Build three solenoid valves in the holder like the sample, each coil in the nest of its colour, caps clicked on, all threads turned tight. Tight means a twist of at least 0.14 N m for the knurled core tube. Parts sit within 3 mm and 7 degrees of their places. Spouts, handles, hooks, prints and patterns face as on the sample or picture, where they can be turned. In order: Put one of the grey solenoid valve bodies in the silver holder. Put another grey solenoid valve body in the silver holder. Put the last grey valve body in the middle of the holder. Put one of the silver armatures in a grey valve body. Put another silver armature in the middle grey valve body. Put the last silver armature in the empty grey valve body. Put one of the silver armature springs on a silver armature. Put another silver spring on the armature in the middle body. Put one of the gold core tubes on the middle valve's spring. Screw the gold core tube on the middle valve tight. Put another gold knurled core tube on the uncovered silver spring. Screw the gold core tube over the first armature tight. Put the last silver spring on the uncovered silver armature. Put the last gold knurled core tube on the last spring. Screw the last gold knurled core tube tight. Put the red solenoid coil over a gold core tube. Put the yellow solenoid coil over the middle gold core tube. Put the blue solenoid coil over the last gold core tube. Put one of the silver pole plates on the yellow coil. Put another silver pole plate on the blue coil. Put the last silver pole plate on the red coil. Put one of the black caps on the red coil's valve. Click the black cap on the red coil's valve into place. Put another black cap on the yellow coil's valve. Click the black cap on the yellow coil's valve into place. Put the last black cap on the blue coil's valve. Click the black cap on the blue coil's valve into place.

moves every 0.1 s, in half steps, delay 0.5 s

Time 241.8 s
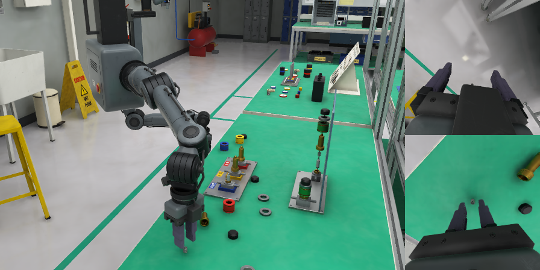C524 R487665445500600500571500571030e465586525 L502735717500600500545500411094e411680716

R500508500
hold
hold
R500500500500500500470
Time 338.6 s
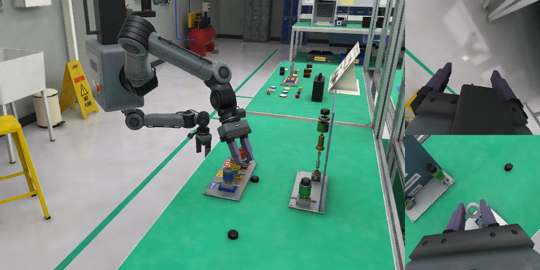C524 R534642517532581451416500445035e449547538 L502735717500600500545500411094e411680716

R507510589e565480551
R505516564
R504516535
R502514513
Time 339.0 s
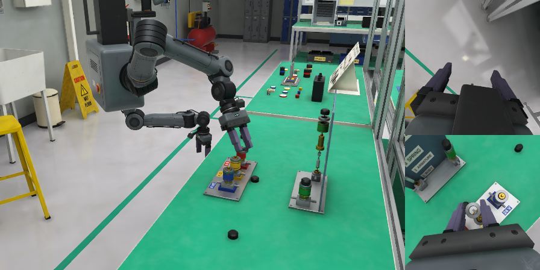C524 R536642541532581451416500446035e461548541 L502735717500600500545500411094e412680716

hold
R500502500
hold
hold
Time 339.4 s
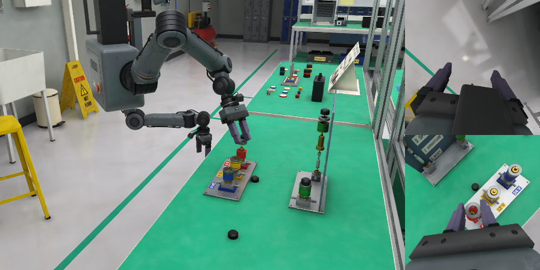C524 R537644560532581451416500446035e476543552 L502735717500600500545500411094e412680716

R500510500
R500520500
R500522500
R500518500
R500516500
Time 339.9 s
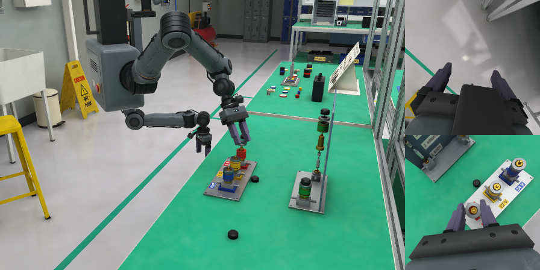C524 R537646562532581451416500446035e478544552 L502735717500600500545500411094e411680716

R500514500
R500508500
hold
hold
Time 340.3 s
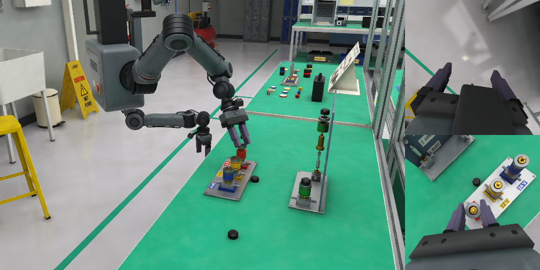C524 R537649562532581451416500446035e480546552 L502735717500600500545500411094e411680716

R500500500500500500515
hold
hold
hold
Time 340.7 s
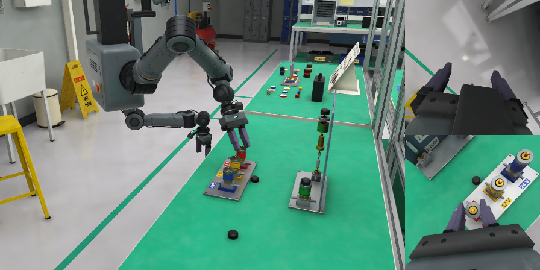C524 R537652562532581451416500446035e482547552 L502735717500600500545500411094e411680716

hold
hold
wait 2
R500484500
R501468506502500501500
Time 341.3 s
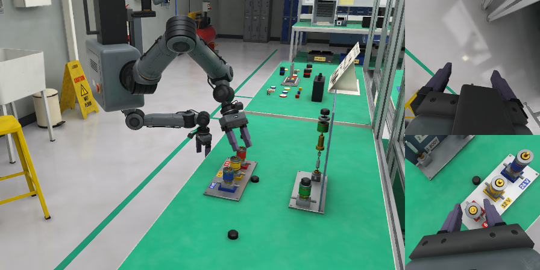C524 R537652562532581451416500446050e482547552 L502735717500600500545500411094e411680716

R504464528507500504500
R508468559512500507497
R511480585514500511500
R514494600516500512500
R513500604519500512500
R513500604520500513500
